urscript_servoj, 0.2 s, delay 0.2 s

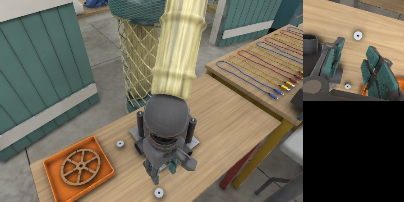R joints 123 27 -38 83 29 -41 -47, 625 -781 147, 0 -1 -100, -32 -95 1, 45. Torso joints 713. Camera 749 -975 645, -45 55 -71, 77 63 0
servoj([2.1384, 0.4698, -0.6644, 1.4558, 0.5120, -0.7118, -0.8131])
rq_move(154)
set_torso([0.713])

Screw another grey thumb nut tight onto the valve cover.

servoj([2.0412, 0.5638, -0.5517, 1.3605, 0.4365, -0.6527, -1.0245])
set_torso([0.711])
